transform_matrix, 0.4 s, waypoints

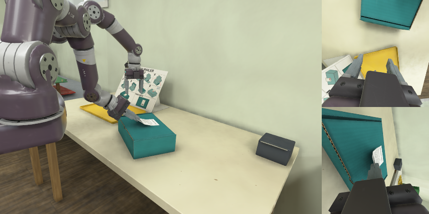R 457 21 117, 79 -19 -58, 57 -13 81, 0. L 565 233 183, -1 1 -100, -98 22 1, 70. Base. Camera 36 -696 451, 58 75 -32, 80 -60 5
right matrix: 0.229 0.569 0.790 0.457 0.974 -0.127 -0.190 0.021 -0.007 0.813 -0.583 0.117; gripper: 0.000
left matrix: -0.222 -0.975 -0.005 0.565 -0.975 0.222 0.011 0.233 -0.009 0.008 -1.000 0.183; gripper: 0.070
base: 0.000 0.000 0.000

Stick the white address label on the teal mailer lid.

right matrix: 0.223 0.571 0.790 0.453 0.975 -0.127 -0.184 0.021 -0.005 0.811 -0.584 0.113; gripper: 0.014
left matrix: -0.222 -0.975 -0.006 0.565 -0.975 0.222 0.011 0.234 -0.009 0.008 -1.000 0.182
